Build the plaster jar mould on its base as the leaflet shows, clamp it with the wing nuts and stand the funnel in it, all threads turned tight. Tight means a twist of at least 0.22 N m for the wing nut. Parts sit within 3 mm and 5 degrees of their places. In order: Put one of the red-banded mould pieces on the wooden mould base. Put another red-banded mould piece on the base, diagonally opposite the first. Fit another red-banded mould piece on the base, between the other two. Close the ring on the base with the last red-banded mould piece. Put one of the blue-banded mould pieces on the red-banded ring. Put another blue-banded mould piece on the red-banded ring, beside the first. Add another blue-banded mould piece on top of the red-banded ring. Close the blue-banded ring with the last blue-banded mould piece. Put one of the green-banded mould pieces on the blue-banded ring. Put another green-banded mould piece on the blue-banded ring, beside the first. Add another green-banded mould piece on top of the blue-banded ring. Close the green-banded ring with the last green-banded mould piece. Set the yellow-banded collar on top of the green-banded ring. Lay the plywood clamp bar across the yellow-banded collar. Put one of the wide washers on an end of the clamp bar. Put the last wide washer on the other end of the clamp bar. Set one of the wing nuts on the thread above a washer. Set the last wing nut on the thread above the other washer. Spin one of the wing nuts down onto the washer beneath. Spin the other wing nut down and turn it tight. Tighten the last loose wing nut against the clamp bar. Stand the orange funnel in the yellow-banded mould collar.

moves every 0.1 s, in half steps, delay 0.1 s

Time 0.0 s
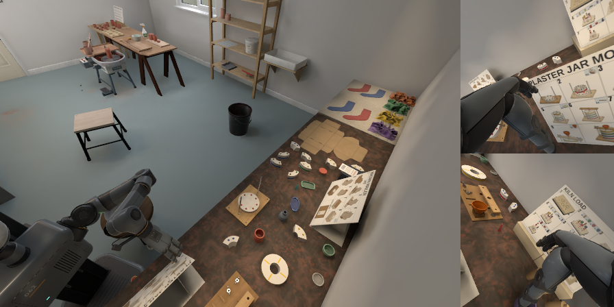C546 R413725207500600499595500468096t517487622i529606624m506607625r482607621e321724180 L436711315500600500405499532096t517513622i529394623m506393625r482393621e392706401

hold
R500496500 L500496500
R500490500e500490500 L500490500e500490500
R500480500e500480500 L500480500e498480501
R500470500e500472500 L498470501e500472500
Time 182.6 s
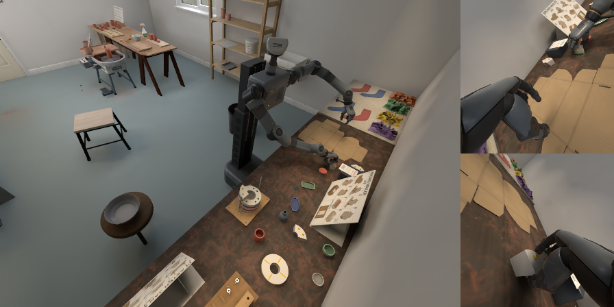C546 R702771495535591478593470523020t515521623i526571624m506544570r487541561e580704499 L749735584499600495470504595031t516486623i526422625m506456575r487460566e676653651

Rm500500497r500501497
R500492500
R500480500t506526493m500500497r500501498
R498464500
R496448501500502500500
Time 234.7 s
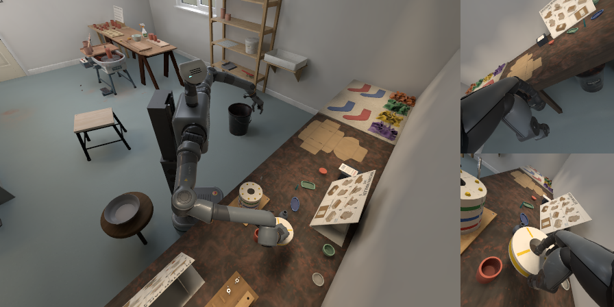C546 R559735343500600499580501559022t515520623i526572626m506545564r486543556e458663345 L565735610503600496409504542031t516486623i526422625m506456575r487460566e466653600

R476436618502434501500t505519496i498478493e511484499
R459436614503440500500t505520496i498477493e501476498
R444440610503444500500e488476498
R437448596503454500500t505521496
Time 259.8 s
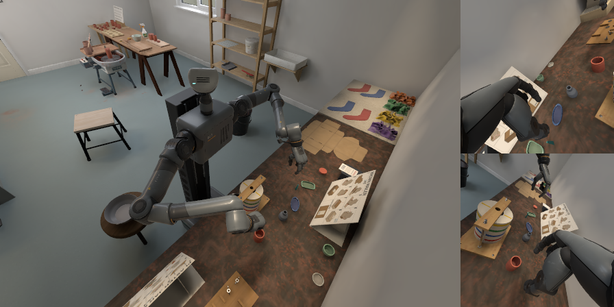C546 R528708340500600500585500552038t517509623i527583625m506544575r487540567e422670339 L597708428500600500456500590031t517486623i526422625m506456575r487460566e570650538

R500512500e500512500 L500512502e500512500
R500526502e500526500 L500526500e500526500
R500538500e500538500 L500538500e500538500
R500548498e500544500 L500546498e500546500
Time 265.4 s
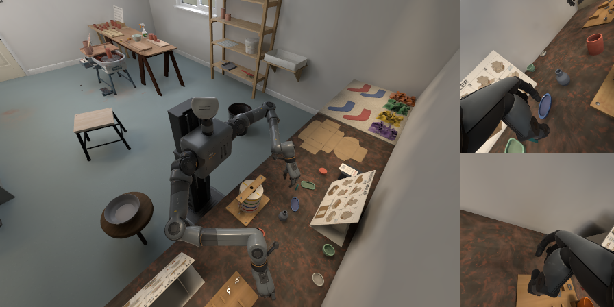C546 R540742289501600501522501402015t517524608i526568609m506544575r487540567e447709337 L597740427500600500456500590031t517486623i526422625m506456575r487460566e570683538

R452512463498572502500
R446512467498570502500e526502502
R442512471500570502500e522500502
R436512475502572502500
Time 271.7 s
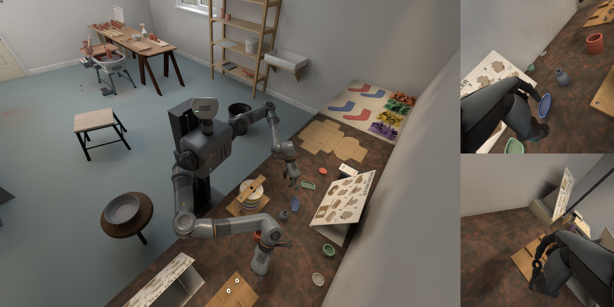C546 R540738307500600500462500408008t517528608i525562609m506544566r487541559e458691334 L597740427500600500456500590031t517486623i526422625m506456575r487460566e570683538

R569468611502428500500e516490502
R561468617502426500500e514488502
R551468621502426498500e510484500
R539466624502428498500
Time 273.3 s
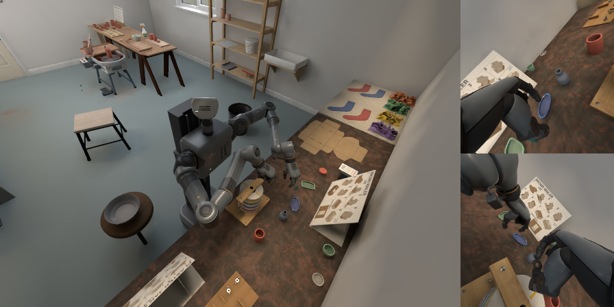C546 R554713413498600501597502475008t517528608i525562609m506544566r487541559e480684342 L597740427500600500456500590031t517486623i526422625m506456575r487460566e570683538

R491526550e532498520
R496532526502500500500e516508510
R500530506
R500518498
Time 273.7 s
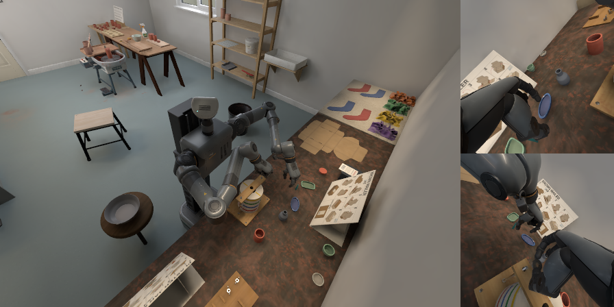C546 R552719422498600501597502475008t517528608i525562609m506544566r487541559e488684346 L597740427500600500456500590031t517486623i526422625m506456575r487460566e570683538

hold
hold
hold
R500510504
R502520508
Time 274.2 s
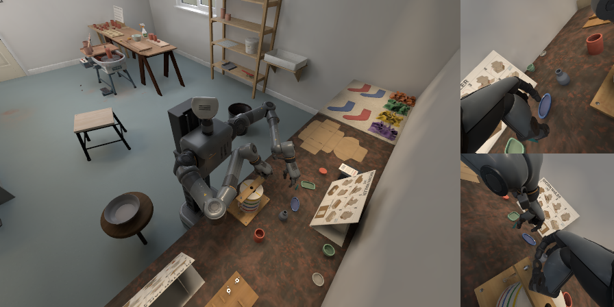C546 R552720422498600501597502475008t517528608i525562609m506544566r487541559e488685346 L597740427500600500456500590031t517486623i526422625m506456575r487460566e570683538

R502524508
R502522508
R502514504
R502508500
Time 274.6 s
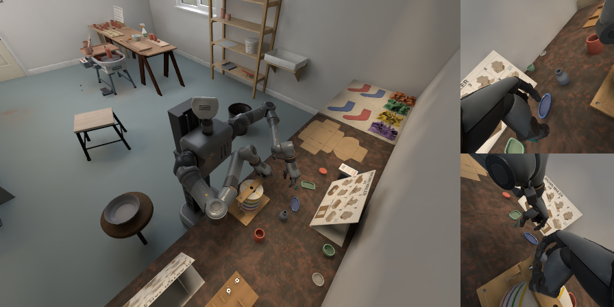C546 R552725424498600501597502475008t517528608i525562609m506544566r487541559e489687347 L597740427500600500456500590031t517486623i526422625m506456575r487460566e570683538

R502506496
R502506496
R502508498
R502510498
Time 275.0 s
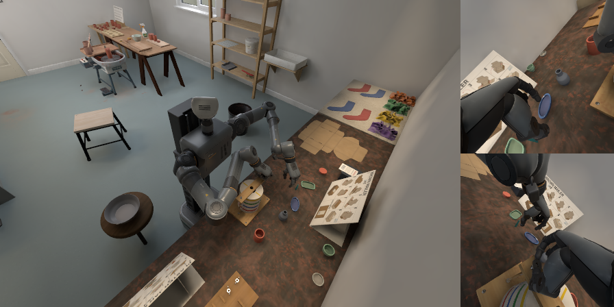C546 R553726423499600501597502475008t517528608i525562609m506544566r487541559e489688347 L597740427500600500456500590031t517486623i526422625m506456575r487460566e570683538

R502514498
R502512498
R502512500
R502510500
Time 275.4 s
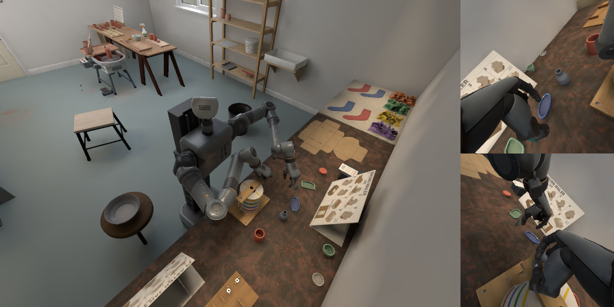C546 R553729423498600501597502475008t517528608i525561608m506544566r487541559e488689347 L597740427500600500456500590031t517486623i526422625m506456575r487460566e570683538

hold
hold
hold
Rt500502500i500499500 L500486500
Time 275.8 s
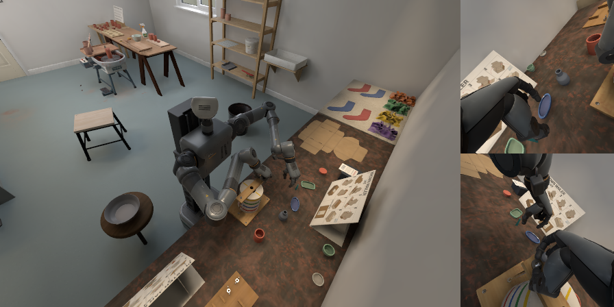C546 R553730423499600501597502475008t517528608i525561608m506544566r487541559e488690347 L597740427500600500456500590031t517486623i526422625m506456575r487460566e570683538

Rt501500500i500499500 L500468500
Rt500499500i500501500 L502438500
Rt500498500i500502500 L502414500
R500502500t500497500i500503500 L500406500
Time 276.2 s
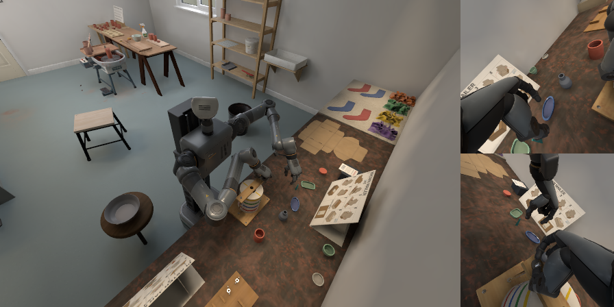C546 R553730423499600501597502475008t517527608i525561608m506544566r487541559e488690347 L597733427500600500456501590031t517486623i526422625m506456575r487460566e569679538

Rt500496501i500504500 L500412498
Rt500496500 L500436498
L500462500
L500484500
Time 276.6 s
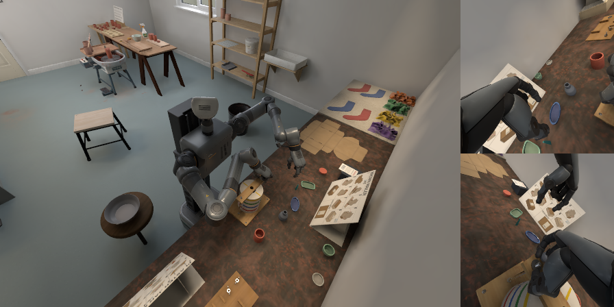C546 R553730423498600501597502475014t517524607i526565608m506544566r487541559e488690347 L597714427500600500456500590031t517486623i526422625m506456575r487460566e568673538

R500498500 L500496500
R500488500
R500472500t500501500 L500500500
R500454498t500502500i500502500m500500504r500499504
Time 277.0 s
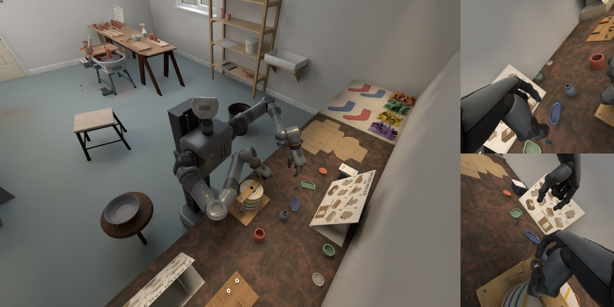C546 R553728423498600501597502475016t517523607i526565608m506544566r487541559e488689347 L597713427500600500456500590031t517486623i526422625m506456575r487460566e568673538

R504444494500496500500t500502500i500502501m500500506r500499505
R522438474498490500500m500500506r500499506
R545440449500486500500m500500505r500500504e474470482
R559448423502480500500
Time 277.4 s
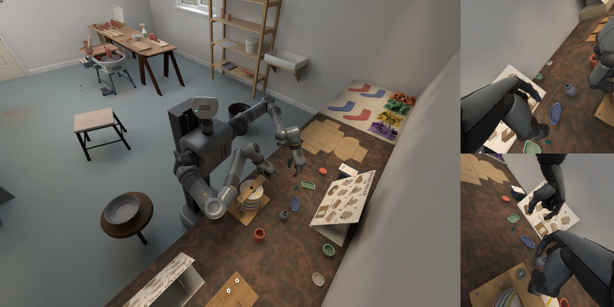C546 R557716419499600500598502480014t517525607i526567609m506544572r487540564e488684346 L597713427500600500456500590031t517486623i526422625m506456575r487460566e568673538

R557456405500474498500m500500502
R523462400500472498500r500500501
R483464404500474498500
R449470417500478498500
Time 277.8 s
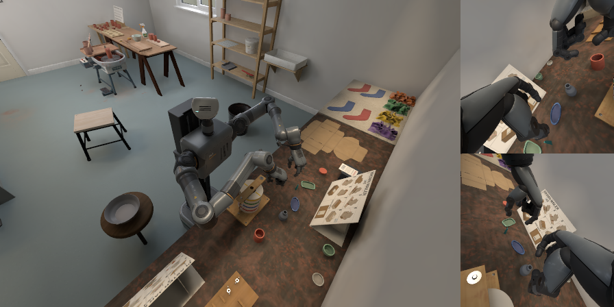C546 R565707399499600500600501499014t517525607i526567609m506544574r487540566e477682340 L597713427500600500456500590031t517486623i526422625m506456575r487460566e568673538

R429478431500482498500e396494471
R433496449500486498500e404492481
R448512463500492500500e424500489
R472524480
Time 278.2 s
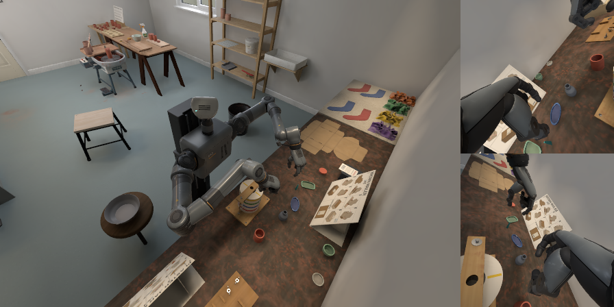C546 R551704384501600500599499511014t517525607i526567609m506544575r487540567e456681334 L596713427500600500457500590031t517486623i526422625m506456575r487460566e568672538

R490526492 L502500502
R496518498
hold
hold
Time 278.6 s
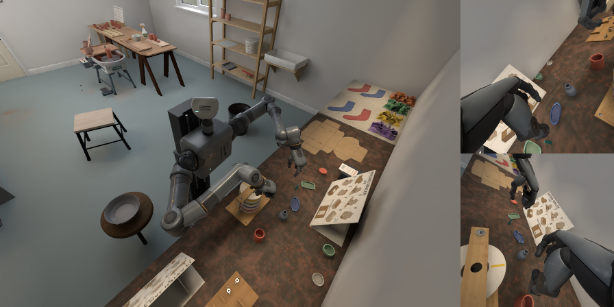C546 R549708383500600500599500512014t517525607i526567609m506544575r487540567e449683333 L597713427500600500456500590031t517486623i526422625m506456575r487460566e568673538

hold
L500500498
B494500500
B483500500
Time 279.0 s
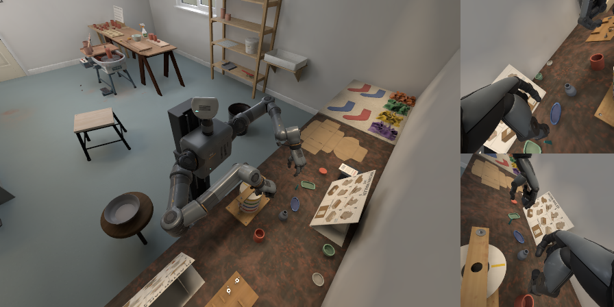C546 R548708383500600500599500511014t517525607i526567609m506544575r487540567e449683333 L597713427500600500456500590031t517486623i526422625m506456575r487460566e568673538

B472500499
R492494506 B461500499
B452500498
B445500498
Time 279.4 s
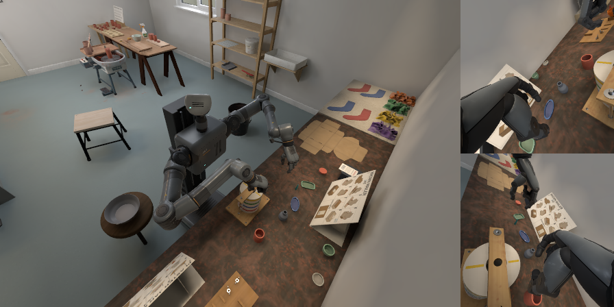C546 R537708391500600500599500511014t517525607i526567609m506544575r487540567e440683340 L586713435500600500457500590031t517486623i526422625m506456575r487460566e560673545

B440500497
B436500497
B435500496
B437500496
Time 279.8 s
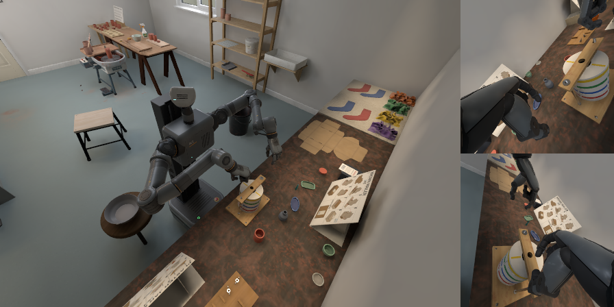C546 R516708407500600500599500510014t517525607i526567609m506544575r487540567e419683356 L564713451500600500457500591031t517486623i526422625m506456575r487460566e540673560

B442500496
B447500497
B455500497
B464500498
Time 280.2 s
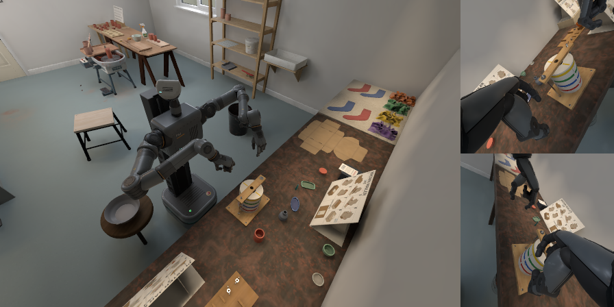C546 R495708422500600500600500509014t517525607i526567609m506544575r487540567e397683373 L544713466500600500458500591031t517486623i526422625m506456575r487460566e520673576

B475500499
B487500500
B497500497
B500500489
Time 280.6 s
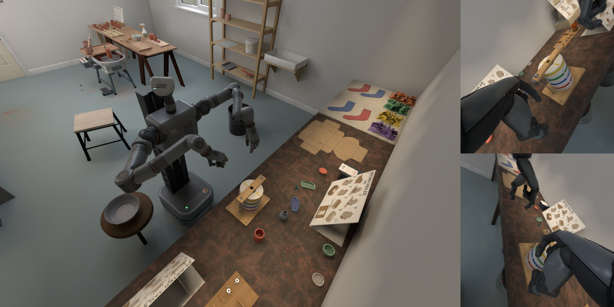C546 R487707428500600500600500509014t517525607i526567609m506544575r487540567e388683381 L537712472500600499459501591031t517486623i526422625m506456575r487460566e512673582

B500500476
R496498498 B500500462
R494498498 L494498498 B500500451
B500500442
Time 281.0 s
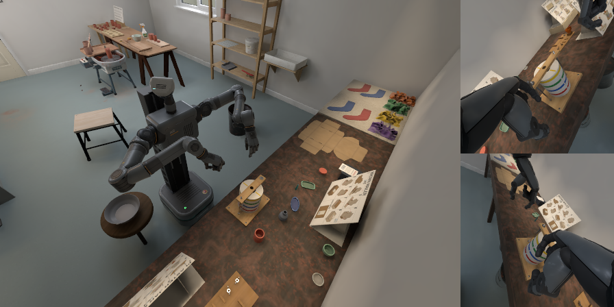C546 R481708421500600500600500501014t517525607i526567609m506544575r487540567e379683382 L534713460500600499466501594031t517486623i526422625m506456575r487460566e516673575

R500502498 B501500435
B501500429
B500500425
L498498499 B499500423
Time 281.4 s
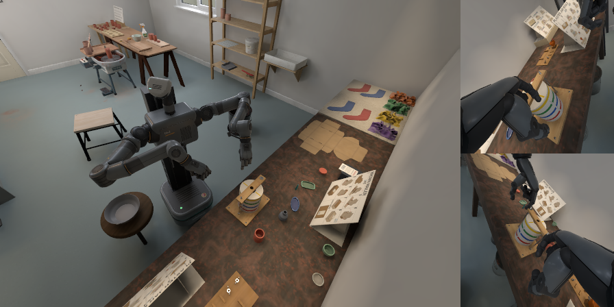C546 R462708407500600500598500481014t517525607i526567609m506544575r487540567e355683389 L521713434500600500486500599031t517486623i526422625m506456575r487460566e527673552

B500500424
B500500427
R500500500 B500500432
B500500439
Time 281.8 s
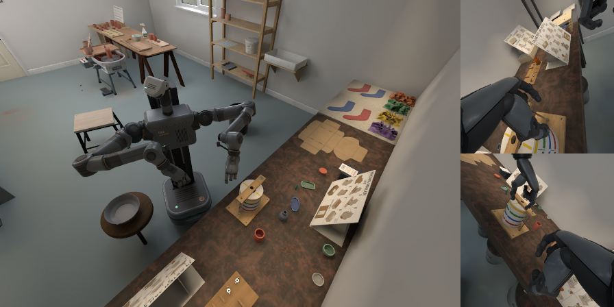C546 R436708396500600500591500459014t517525607i526567609m506544575r487540567e329683403 L501713410500600500509500600031t517486623i526422625m506456575r487460566e534674522

L499498503 B500500447
B500500457
R503500500 L502500503 B500500469
L504500502 B500500482
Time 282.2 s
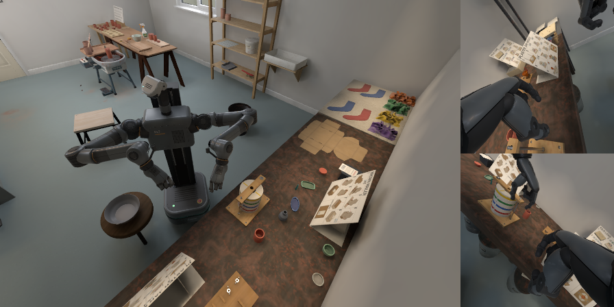C546 R419708393500600500584500445014t517525607i526567609m506544575r487540567e312683417 L484713396500600500524500597031t517486623i526422625m506456575r487460566e534673501

B501500494
R504498502 L504500502 B507500500
B517500501
B528500500
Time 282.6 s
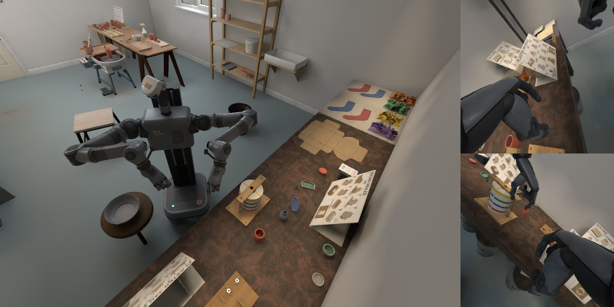C546 R417707391500600499583500444014t517525607i526567609m506544575r487540567e309683419 L483712394500600499526501597031t517486623i526422625m506456575r487460566e534673496

B539500498
L499504493 B548500498
B556500498
B561500498
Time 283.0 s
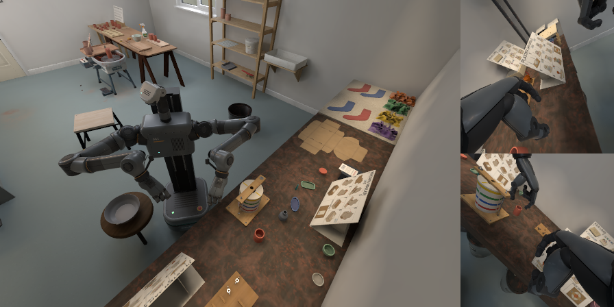C546 R420708373500600500582500443014t517525607i526567609m506544575r487540567e312683403 L486713375500600500526500596031t517486623i526422625m506456575r487460566e537673480

B564500497
B564500497
B564500497
R498500501 B561500498
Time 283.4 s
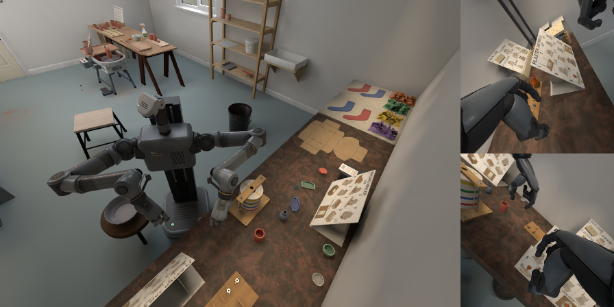C546 R425708345500600500582500443014t517525607i526567609m506544575r487540567e317683377 L490713346500600500527500596031t517486623i526422625m506456575r487460566e542673452

B556500498
B548500498
B540500498
B530500499
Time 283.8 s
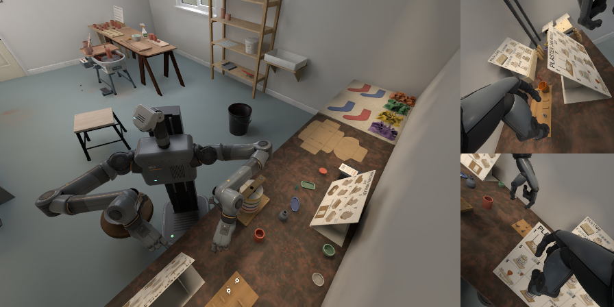C546 R428708321500600500582500442014t517525607i526567609m506544575r487540567e321683353 L494713322500600500528500596031t517486623i526422625m506456575r487460566e546673427

B519500500
hold
hold
hold
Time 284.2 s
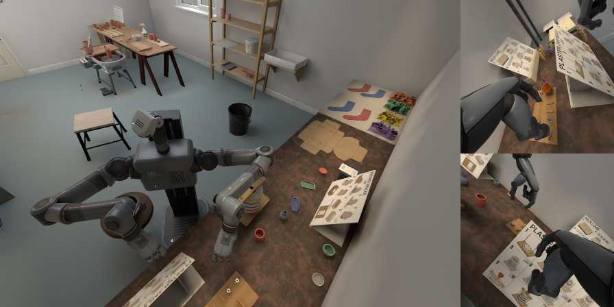C546 R429708314500600500582500442014t517525607i526567609m506544575r487540567e322683344 L495713315500600500528500596031t517486623i526422625m506456575r487460566e547673417

hold
hold
hold
hold
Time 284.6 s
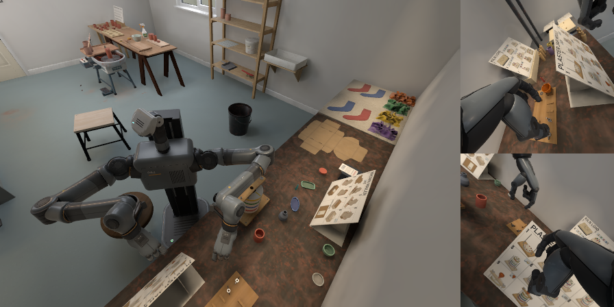C546 R429708315500600500582500442014t517525607i526567609m506544575r487540567e322683345 L495713316500600500528500596031t517486623i526422625m506456575r487460566e547673418

hold
E506500
E523499
E550498
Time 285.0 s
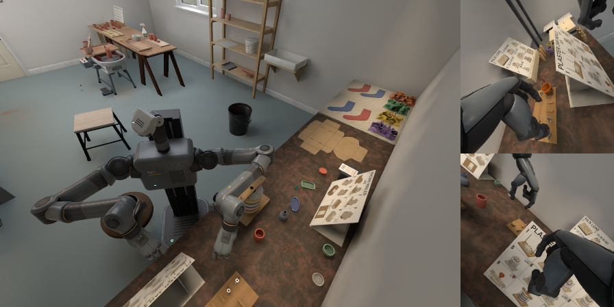C546 R429708315500600500582500442014t517525607i526567609m506544575r487540567e322683344 L495713316500600500528500596031t517486623i526422625m506456575r487460566e547673418

E580497
E608496
E632496
E649495
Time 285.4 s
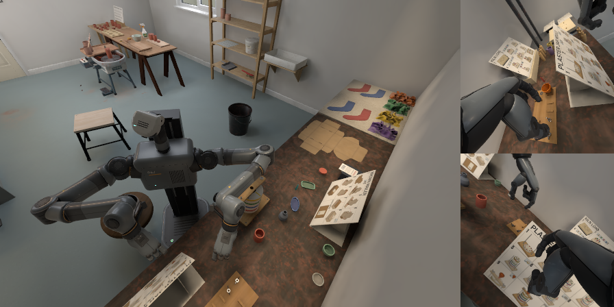C546 R429708315500600500582500442014t517525607i526567609m506544575r487540567e322683344 L495713316500600500528500596031t517486623i526422625m506456575r487460566e547673418

E659495
E661494
E655495
E641495
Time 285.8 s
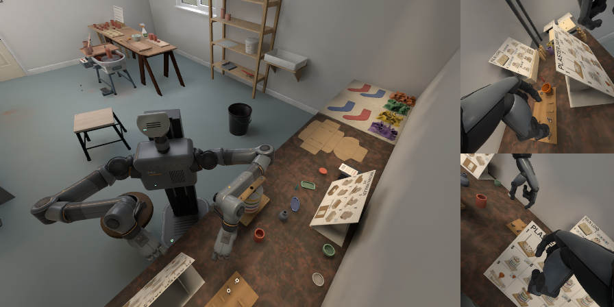C546 R429708315500600500582500442014t517525607i526567609m506544575r487540567e322683344 L495713316500600500528500596031t517486623i526422625m506456575r487460566e547673418

E621496
E595497
E564498
hold
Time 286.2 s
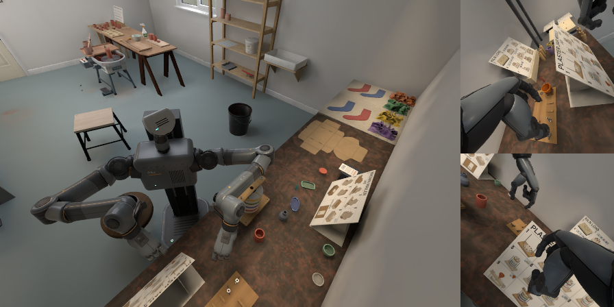C546 R429708315500600500582500442014t517525607i526567609m506544575r487540567e322683344 L495713316500600500528500596031t517486623i526422625m506456575r487460566e547673418

hold
hold
hold
hold
hold
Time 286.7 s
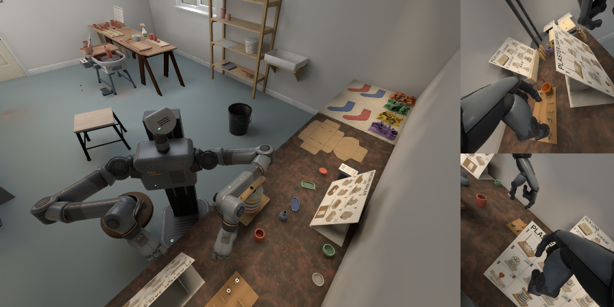C546 R429708315500600500582500442014t517525607i526567609m506544575r487540567e322683344 L495713316500600500528500596031t517486623i526422625m506456575r487460566e547673418

hold
Li500499501
Lt500505501i501493501
Lt500514501i501483501
Lt500522499i502479499
Lt501520498i502482498
Li501490498
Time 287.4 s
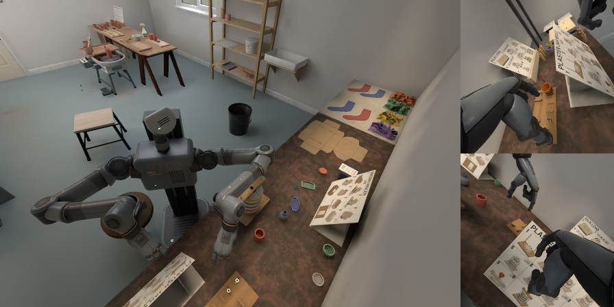C546 R429708315500600500582500442014t517525607i526567609m506544575r487540567e322683344 L495713316500600500528500596059t516504624i528402625m506456575r487460566e547673418

Lt500506499
hold
hold
L499488498t500495501i500504501
L499478491t500489502i499510501
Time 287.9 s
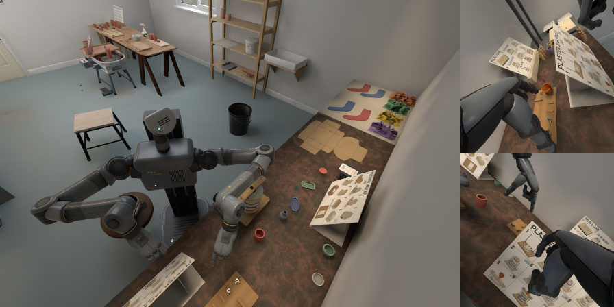C546 R429708315500600500582500442014t517525607i526567609m506544575r487540567e322683344 L495713316500600500528500596071t517513622i529395624m506456575r487460566e547673418

L498474467500498500500t500485502i499511501
L496478441i499512497
L492496411500496500500i499511492
L490512391500494500500i499512486
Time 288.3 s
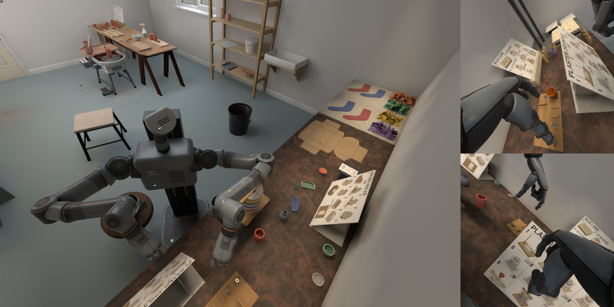C546 R429708315500600500582500442014t517525607i526567609m506544575r487540567e322683344 L494708307499600500526500596047t517497626i527411623m506456575r487460566e547679409

L487520381499494498500t500499495i499511487
L488524378499494498500t500494491i499510493
L487524381499492498500t500489484i499509497
L489524387497492500500t500489487i500504499
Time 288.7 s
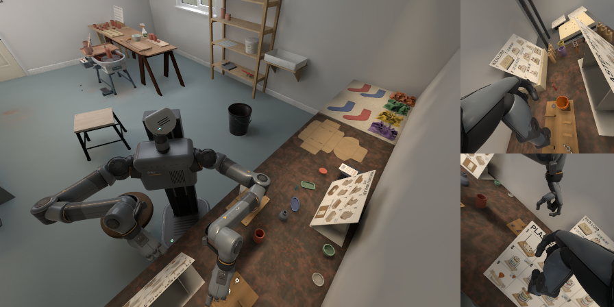C546 R429708315500600500582500442014t517525607i526567609m506544575r487540567e322683344 L492712284500600501523499597037t517493621i527425610m506456575r487460566e539689384

L492530401497492500500t500490492i500503499e445504431
L495544419497492500500t500494499i500501500
L497572438496494498500t500498499i499506499m500500499
L497602452496494498500i500501500m500500501
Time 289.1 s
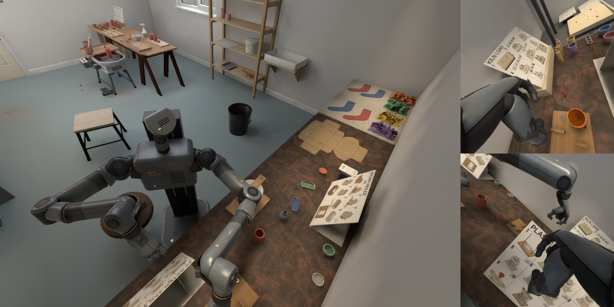C546 R429708315500600500582500442014t517525607i526567609m506544575r487540567e322683344 L490719262500600502517499598021t517480608i526430609m506456575r487460566e526691368

L501620467497492500500t500498499m500500501
L502624479497492502500t501494499i500504499m500500499r500499499
L501620487497494500500t500499500i500499500m500500499r500500501
L501612494497496500500t500499500i500501500r500500501e484542502
